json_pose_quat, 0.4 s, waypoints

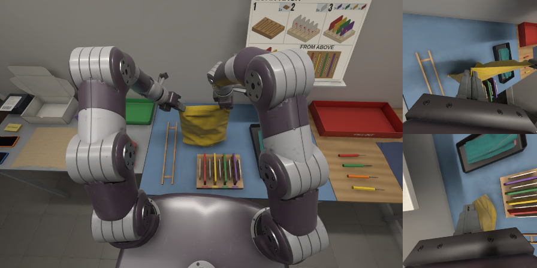R 529 -71 1106, 28 -25 -93, -96 -3 -29, 2. L 531 136 1070, 27 -49 -83, -32 -86 40, 6. Base. Head 5 57. Camera 12 6 1678, 54 4 -84, 8 -100 0
{"right": {"position": [0.529, -0.071, 1.106], "rotation": [0.013, -0.693, 0.695, -0.192], "gripper": 0.002}, "left": {"position": [0.531, 0.136, 1.070], "rotation": [0.236, 0.947, -0.127, 0.176], "gripper": 0.006}, "base": [0.000, 0.000, 0.000], "head": [0.080, 0.998]}

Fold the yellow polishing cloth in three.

{"right": {"position": [0.564, -0.071, 1.080], "rotation": [0.029, -0.691, 0.692, -0.209], "gripper": 0.001}, "left": {"position": [0.568, 0.136, 1.043], "rotation": [0.232, 0.944, -0.128, 0.197], "gripper": 0.000}, "head": [0.081, 0.998]}
